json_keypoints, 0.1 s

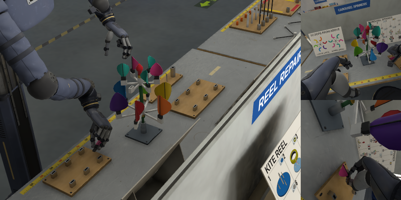R 323 -95 60, -15 -58 -80, 99 -10 -12, 1, tips 15 36 124, 16 59 125, 7 45 63, -10 43 56, -22 42 51. L 263 288 239, -3 -42 -91, -100 9 0, 70, tips 15 -4 125, 23 -89 125, 6 -89 125, -10 -41 66, -22 -39 60. Base. Camera 983 -1290 1139, -29 78 -55, 95 31 -5
{"right": {"points": [340.5, -26.0, 156.7, 312.1, -94.0, 61.4, 333.2, -96.0, 58.9], "thumb": [15.2, 35.9, 123.8], "index": [16.2, 59.3, 125.1], "middle": [6.6, 45.2, 63.2], "ring": [-10.0, 42.5, 56.2], "little": [-22.0, 42.0, 51.2]}, "left": {"points": [267.2, 338.5, 348.0, 218.2, 292.1, 239.0, 307.8, 283.9, 239.4], "thumb": [14.7, -4.1, 124.6], "index": [23.5, -88.9, 125.2], "middle": [6.2, -89.4, 125.3], "ring": [-10.1, -40.5, 65.9], "little": [-21.7, -39.5, 59.7]}, "base": [0.0, 0.0, 0.000]}

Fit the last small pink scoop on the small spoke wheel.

{"right": {"points": [336.2, -42.4, 167.8, 306.8, -101.8, 67.2, 326.5, -101.6, 63.3], "thumb": [16.2, 43.9, 120.8], "index": [17.1, 50.5, 122.3], "middle": [6.5, 45.0, 63.1], "ring": [-10.2, 43.5, 55.4], "little": [-21.3, 41.2, 50.8]}, "left": {"points": [267.0, 338.4, 348.0, 218.2, 292.1, 239.0, 307.5, 284.0, 239.3], "thumb": [14.8, -4.2, 124.7], "index": [23.4, -88.2, 125.2], "middle": [6.2, -89.7, 125.3], "ring": [-10.2, -40.6, 65.9], "little": [-21.5, -39.5, 59.7]}}
